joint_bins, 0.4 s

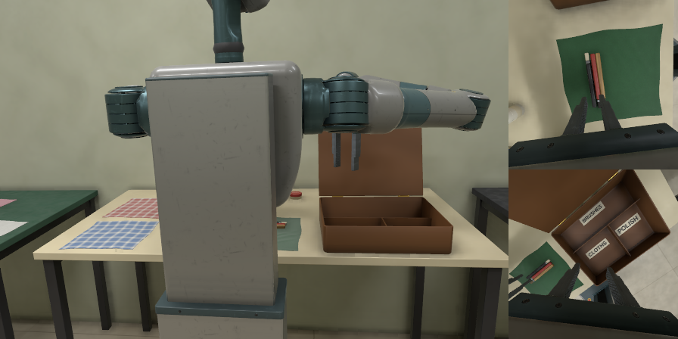R joints 79 57 -68 129 -87 103 -63, 467 -288 253, -1 0 -100, -72 -69 1, 64. L joints 91 18 -111 98 -93 69 -9, 573 34 83, 0 -1 -100, -100 0 0, 29. Torso joints 758. Base. Camera -786 -164 535, 96 14 -23, 13 -99 -4

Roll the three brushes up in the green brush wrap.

120 94 118 99 107 122 183 100 128 140 129 127 130 126 114 58 128 128 128 128
